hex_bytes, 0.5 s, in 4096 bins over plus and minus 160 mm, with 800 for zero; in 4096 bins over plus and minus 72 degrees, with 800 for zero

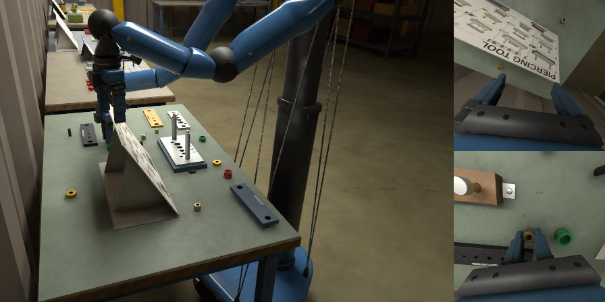R -463 667 1418, 0 100 0, 64 0 -77, 24. L -290 365 941, 0 100 0, 61 0 -79, 94. Base. Camera 691, 2 44 90, 100 -5 0

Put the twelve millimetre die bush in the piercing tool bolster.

92694D6217F481A71BFFC800800800800800800000800800800
